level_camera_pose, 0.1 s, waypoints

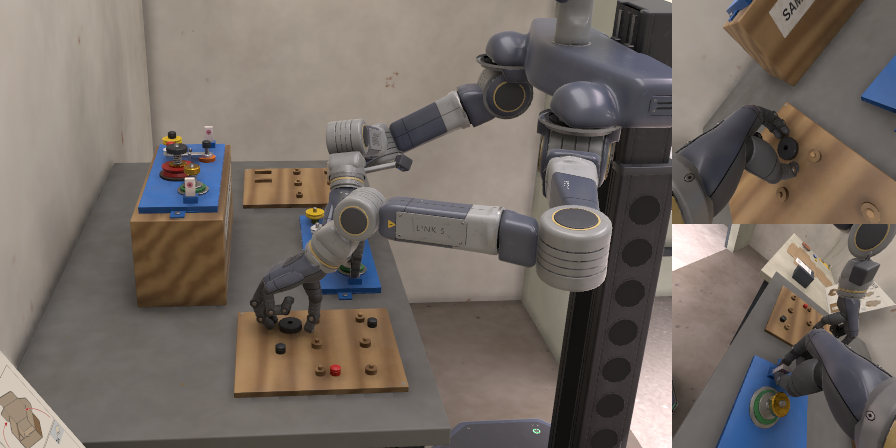R 44 662 1325, 2 100 -7, -3 -7 -100, 0, tips 15 38 124, 16 56 125, 6 45 63, -10 43 56, -22 41 51. L -62 678 1162, 0 100 0, 97 0 -26, 47, tips 15 -16 125, 23 -77 125, 6 -78 125, -10 -40 66, -22 -39 60. Base. Camera 693, 1 40 92, 100 -2 0
R511666581502600493497493400000t500500500i500500500m500500500r500500500l500500500 L484669540500600500597500474047t500500500i500500500m500500500r500500500l500500500 B500500500

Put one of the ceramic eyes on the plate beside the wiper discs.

R511665581502600493498493400000t502510497i502489496l501499501 L484669540500600500596500473041t500495500i500504500m500504500l501500500
